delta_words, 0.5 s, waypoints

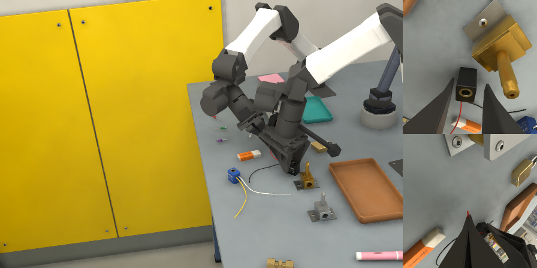R 131 726 1170, 55 70 -44, 82 -55 15, 0. L 175 734 1052, -16 97 21, -75 1 -66, 40. Camera 1607, -4 51 86, 100 8 0

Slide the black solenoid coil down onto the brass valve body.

R right 0 tipaway 0 L right 7 down 1 away 1 ccw 5 tipleft 1 close 28
